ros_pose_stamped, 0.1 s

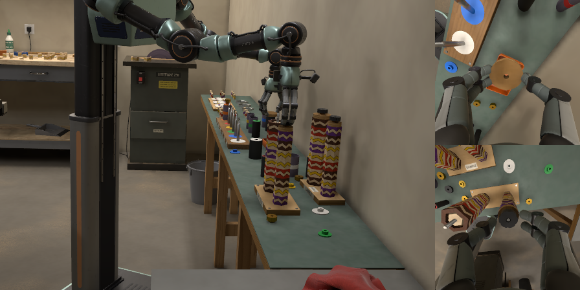R 675 -193 280, 0 0 -100, 40 -92 0, 40, tips 0 -28 145, 12 28 146, -12 31 147. L 403 549 148, -5 2 -100, 57 82 -1, 47, tips 0 31 144, 12 -33 146, -12 -33 146. Base. Camera 1113 -1779 594, -37 90 -24, 92 39 5
right_pose: {position: {x: 0.6749, y: -0.1926, z: 0.2801}, orientation: {x: 0.979, y: 0.202, z: 0.001, w: 0.000}}
right_gripper: {position: 0.0401}
right_thumb: {thumb_x: 0.0000, thumb_y: -0.0276, thumb_z: 0.1453}
right_index: {index_x: 0.0115, index_y: 0.0280, index_z: 0.1459}
right_middle: {middle_x: -0.0115, middle_y: 0.0311, middle_z: 0.1470}
left_pose: {position: {x: 0.4033, y: 0.5486, z: 0.1478}, orientation: {x: -0.301, y: -0.953, z: -0.001, w: 0.024}}
left_gripper: {position: 0.0465}
left_thumb: {thumb_x: 0.0000, thumb_y: 0.0310, thumb_z: 0.1445}
left_index: {index_x: 0.0115, index_y: -0.0327, index_z: 0.1464}
left_middle: {middle_x: -0.0115, middle_y: -0.0325, middle_z: 0.1464}
base: {forward: 0.0000, left: 0.0000, turn_left: 0.000}

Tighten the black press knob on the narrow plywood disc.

right_pose: {position: {x: 0.6746, y: -0.1924, z: 0.2985}, orientation: {x: 0.979, y: 0.203, z: 0.000, w: 0.000}}
right_gripper: {position: 0.0406}
right_thumb: {thumb_x: 0.0000, thumb_y: -0.0284, thumb_z: 0.1456}
right_index: {index_x: 0.0115, index_y: 0.0290, index_z: 0.1469}
right_middle: {middle_x: -0.0115, middle_y: 0.0286, middle_z: 0.1462}
left_pose: {position: {x: 0.4062, y: 0.5134, z: 0.1837}, orientation: {x: -0.383, y: -0.923, z: 0.006, w: 0.029}}
left_gripper: {position: 0.0318}
left_thumb: {thumb_x: 0.0000, thumb_y: 0.0170, thumb_z: 0.1414}
left_index: {index_x: 0.0115, index_y: -0.0203, index_z: 0.1442}
left_middle: {middle_x: -0.0115, middle_y: -0.0215, middle_z: 0.1453}
